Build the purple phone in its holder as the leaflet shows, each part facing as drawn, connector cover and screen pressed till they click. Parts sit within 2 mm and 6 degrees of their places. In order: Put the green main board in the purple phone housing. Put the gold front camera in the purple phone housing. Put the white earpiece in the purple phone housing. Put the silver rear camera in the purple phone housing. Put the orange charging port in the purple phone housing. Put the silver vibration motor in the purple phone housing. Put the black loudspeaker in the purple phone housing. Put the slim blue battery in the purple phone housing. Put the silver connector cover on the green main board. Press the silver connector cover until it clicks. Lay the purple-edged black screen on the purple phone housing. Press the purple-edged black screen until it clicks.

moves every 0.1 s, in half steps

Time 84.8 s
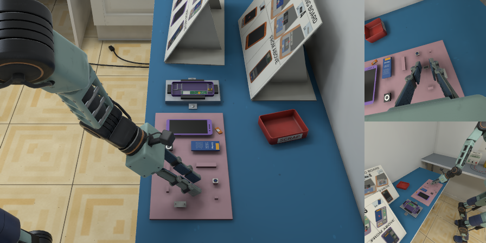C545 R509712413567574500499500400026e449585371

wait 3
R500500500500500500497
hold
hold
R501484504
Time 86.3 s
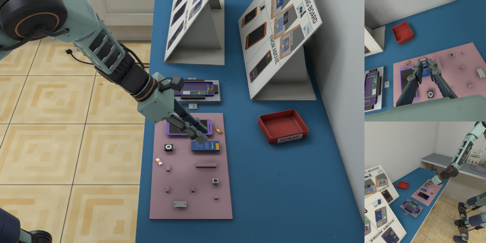C545 R515701446567574500499500400017e448582392

R518496602
R518500602
R518502602
R518502602e510544561
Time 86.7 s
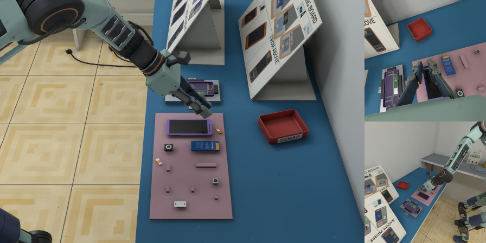C545 R518701469567574500499500400017e451589406

R517504604e510550561
R518506602e505552564
R517508604e500556567
R517512597e496560567
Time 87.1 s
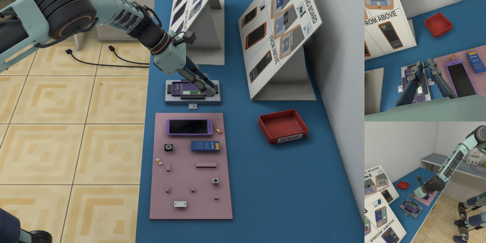C545 R522702491567574500499500400017e452601421

R514516591e493560564
R512520572e493558556
R509524553
R508524532
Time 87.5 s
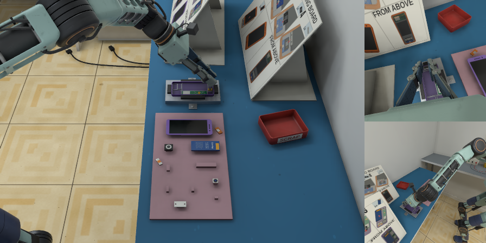C545 R524707506567574499499500400017e450614433

R503520513
R502512502
hold
hold
hold
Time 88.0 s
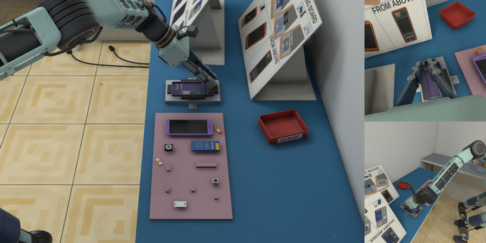C545 R525709506567574500499501400017e449617435

R500500500500500498500
R500500500501500496500
hold
hold
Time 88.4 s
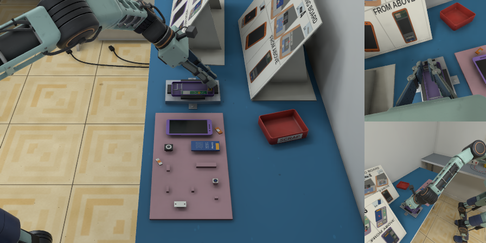C545 R525709506569573500499501400017e449616435

hold
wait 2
R500500500500500500506
hold
hold
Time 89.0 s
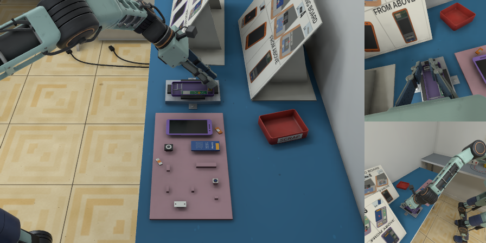C545 R525709506569573500499501400023e449616435

hold
hold
hold
R500486492
R500472480
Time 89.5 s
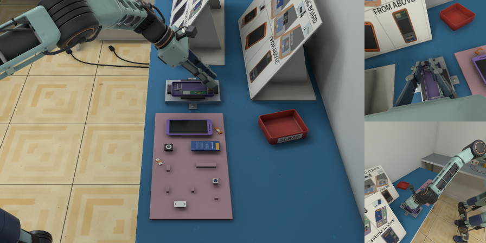C545 R525708506569573500499501400024e449615434

R500468451
R500474422e515442440
R500482402e515440428
R499488396e511446427
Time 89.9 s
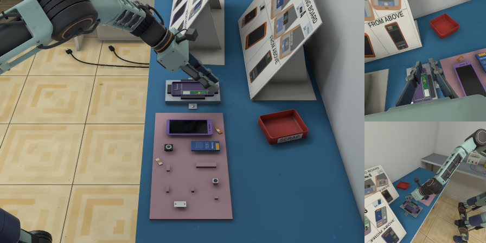C545 R524702491569572501500501400024e452603423

R498494393e505448427
R498496391e500452431
R498500393e498458432
R498502393e497464434
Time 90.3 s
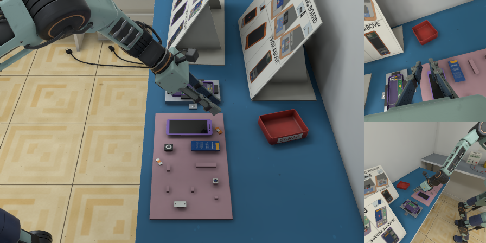C545 R524701467569572501500501400024e452592407

R498504393e495468436
R498504393e493472435
R498506393e491476435
R500508394e491480437
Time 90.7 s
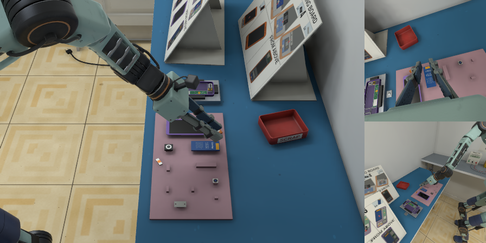C545 R523702444569573501500501400024e451586392

R498512400e492486439
R497514405e492492439
R498518420e496500448
R499522438e502508462
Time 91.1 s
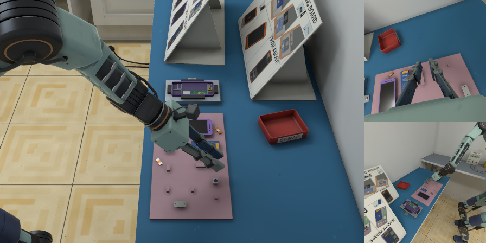C545 R523705424569573500500501400024e450584379

R500524463e507512475
R500520482e509514488
R499512494e505508497
Re502504500
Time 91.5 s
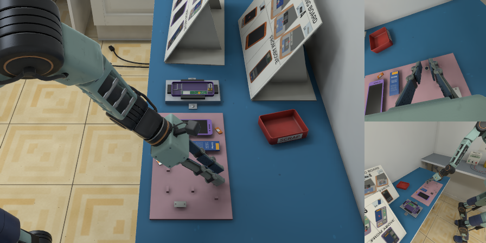C545 R523710418569573500499501400024e451587376

R500500502
hold
hold
R500504500
R500510500
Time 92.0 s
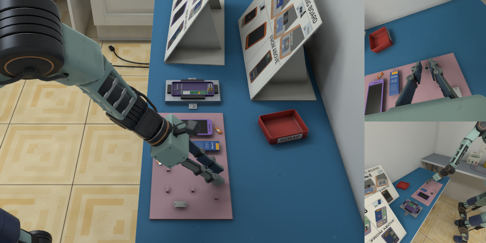C545 R523710418569573500499501400024e451587376

R500510500
R500508500
hold
R500502500
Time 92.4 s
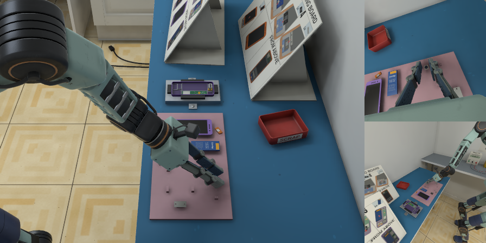C545 R523712418569573500499501400024e452589376

hold
hold
R500500500500500500486
hold
hold
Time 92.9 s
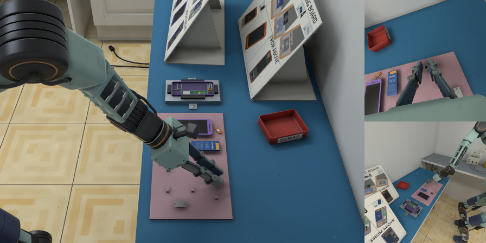C545 R523712418569573500499501400013e452589376

hold
hold
hold
R501486504
R501470513
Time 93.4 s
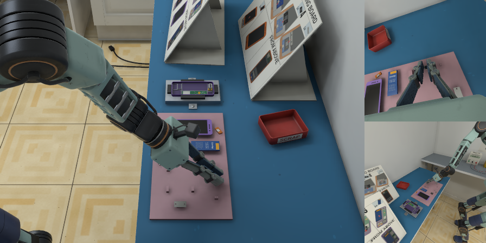C545 R523711418569573500499501400012e452588376

R500460537
R501460564
R503468584
R502478597e504504560
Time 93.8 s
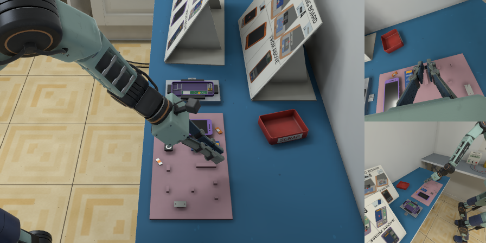C545 R523703431569573500500501400012e449583385

R502488600e508514559
R501494602e509520563
R503496603e509526563
R503498603e509530563
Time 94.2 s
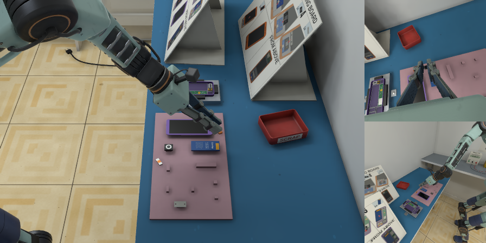C545 R524701453569573500499501400012e451587399

R501502602e507534563
R501504602e505538564
R501506602e505542564
R502508600e503546566
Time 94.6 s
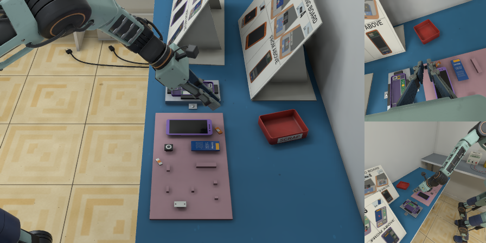C545 R524701476568573500499501400012e452595413

R501514594e499550563
R501518586
R502522570
R502526551
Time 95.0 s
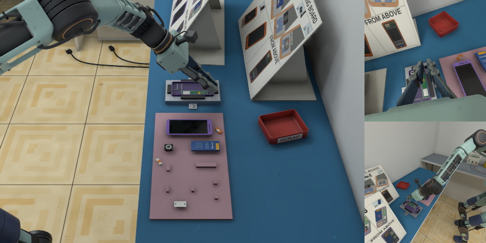C545 R524704493568573500499501400012e451606427

R502526529
R501520513
R499510504
hold
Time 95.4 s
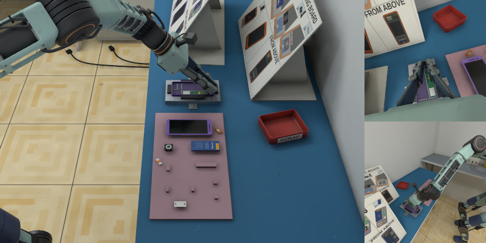C545 R524709499568573500499501400012e451611430

hold
hold
R502500500500500500507
hold
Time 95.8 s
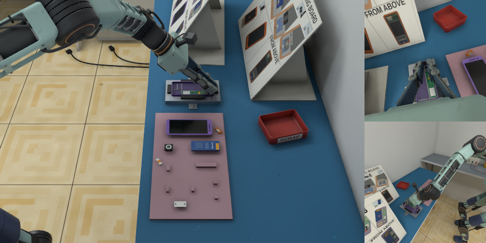C545 R524709499569573500499501400013e451611430

hold
hold
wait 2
R504496501500500500481
R508494502
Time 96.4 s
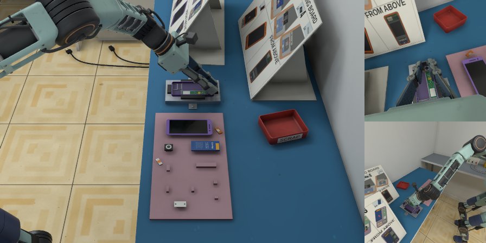C545 R525709499569573500499501400016e451611430

R508496502
R506502501
hold
hold
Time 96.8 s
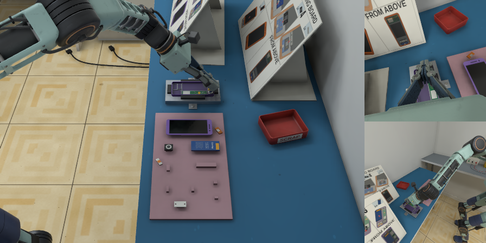C545 R526709499568573500499501400000e451612431

R500504500
R500510500
R500510500
R500506500
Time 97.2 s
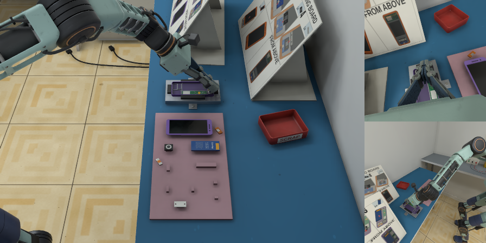C545 R526710499568573500499501400000e451613431

hold
R498502500
hold
R496500499
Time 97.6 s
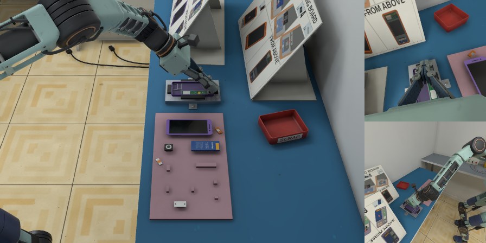C545 R526711499569573500499501400000e451613431

R494500499
R494500501
R494500501
hold
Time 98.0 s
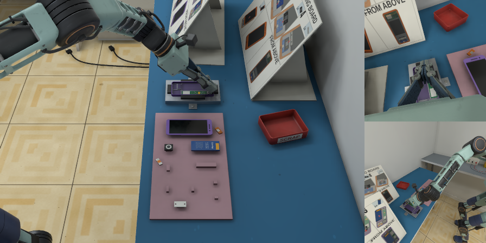C545 R525711499569573500499501400000e451612431

R498500500
R498500500
R490492500
R479482502e500484492
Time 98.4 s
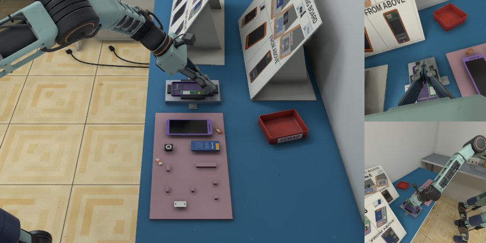C545 R523710499569573500499501400000e450611431

R467482503
R456492503
R462498504
R475498503
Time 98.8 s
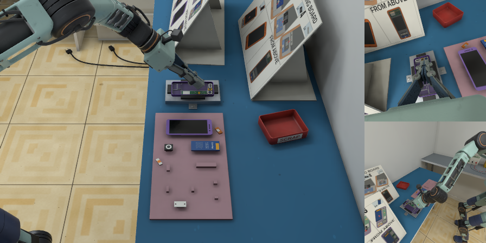C545 R515707500569573501499501400000e449607431

R490500500
hold
hold
R501488496500498502529
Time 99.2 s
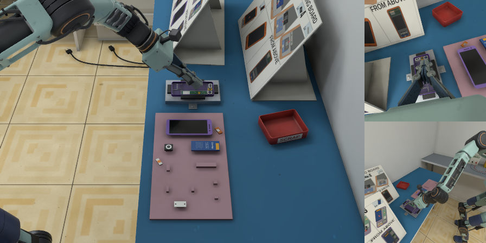C545 R514708500568573500500501400000e449607431

R504476491499496504500
R514468470501490506500
R523470450500484512500
R531478429499478516500e522460404
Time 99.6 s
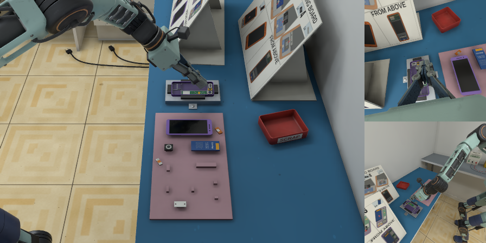C545 R517701492564577506509501400000e450599422

R533490421498472520500
R536502416497468522500
R534508417496468522500
R530514425494470521500e523520409
